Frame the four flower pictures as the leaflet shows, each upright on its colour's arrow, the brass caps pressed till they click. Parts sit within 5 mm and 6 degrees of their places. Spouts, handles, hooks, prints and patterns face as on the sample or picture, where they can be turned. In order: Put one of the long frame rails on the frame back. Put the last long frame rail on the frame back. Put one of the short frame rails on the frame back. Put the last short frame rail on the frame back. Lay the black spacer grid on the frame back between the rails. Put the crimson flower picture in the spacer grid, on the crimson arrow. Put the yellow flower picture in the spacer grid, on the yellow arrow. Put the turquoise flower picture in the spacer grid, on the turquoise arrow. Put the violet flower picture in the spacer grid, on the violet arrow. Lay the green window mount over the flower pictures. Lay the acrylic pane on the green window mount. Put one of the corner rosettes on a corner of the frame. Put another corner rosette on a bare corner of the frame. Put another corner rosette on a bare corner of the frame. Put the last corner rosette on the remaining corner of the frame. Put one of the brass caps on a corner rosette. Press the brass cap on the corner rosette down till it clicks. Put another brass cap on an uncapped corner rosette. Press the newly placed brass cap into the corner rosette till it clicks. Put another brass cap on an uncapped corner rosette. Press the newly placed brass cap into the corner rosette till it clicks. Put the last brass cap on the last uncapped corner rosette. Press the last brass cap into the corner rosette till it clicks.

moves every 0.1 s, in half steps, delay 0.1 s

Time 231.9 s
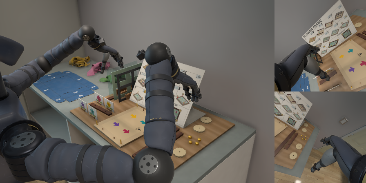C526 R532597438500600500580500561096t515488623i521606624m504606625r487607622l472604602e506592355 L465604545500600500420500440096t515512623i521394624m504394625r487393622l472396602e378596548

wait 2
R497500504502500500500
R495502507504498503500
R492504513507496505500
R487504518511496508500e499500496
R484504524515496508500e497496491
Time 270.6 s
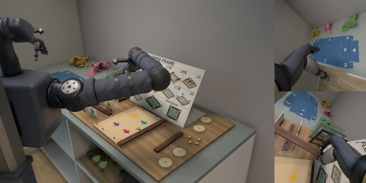C526 R485641567500600499457501590019t516529625i525563626m506563625r490543555l478541550e518591470 L351605612500600500482500402096t515512623i521394624m504394625r487393622l472396602e284596555

R534570491502466500500
R525552494502474500500
R517532495502482500500t503536485
R507514497
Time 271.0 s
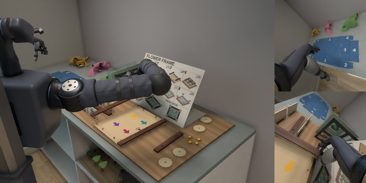C526 R491654566500600500439500579019t516529625i525563626m506563625r490543555l478541550e518594471 L351605612500600500482500402096t515512623i521394624m504394625r487393622l472396602e284596555

hold
R500498500
hold
hold
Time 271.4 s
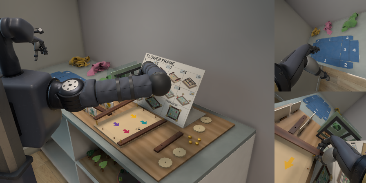C526 R492655566500600501437499578019t515529625i525563626m506563625r490543555l478541550e518594471 L351604612500600500482500402096t515512623i521394624m504394625r487393622l472396602e284596555

hold
R498510500493500503500
R498520502489500504500
R498532502487500504500
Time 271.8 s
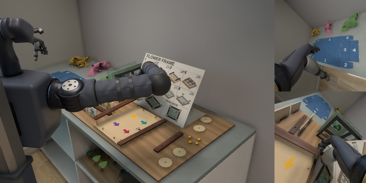C526 R491657566498600497437501578019t515529625i525563626m506563625r490543555l478541550e518594473 L351604612500600500482500402096t515512623i521394624m504394625r487393622l472396602e284596555

R500538502487500504500
R500530500490500502500
R500520500
R498512500
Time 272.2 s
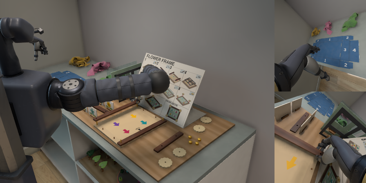C526 R491664566497599490437506577019t515529625i525563626m506563625r490543555l478541550e518595477 L351605612500600500482500402096t515512623i521394624m504394625r487393622l472396602e284596555

R498510498
R500506500
R500504500
R500502500
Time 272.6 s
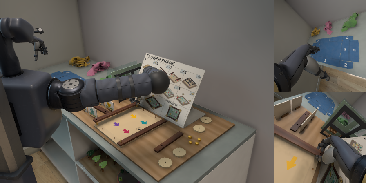C526 R491665566497599490437506578019t515529625i525563626m506563625r490543555l478541550e518595478 L351604612500600500482500402096t515512623i521394624m504394625r487393622l472396602e284596555

hold
hold
R500496500
R500492500500500502500
R500488500
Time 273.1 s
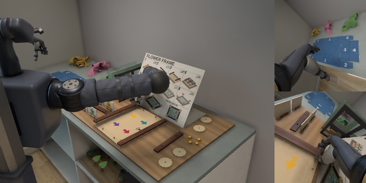C526 R491665566496599490437505578019t515529625i525563626m506563625r490543555l478541550e518595477 L351605612500600500482500402096t515512623i521394624m504394625r487393622l472396602e284596555

R500486498
R498492498502500498500
R498502500504502499500
R500510500
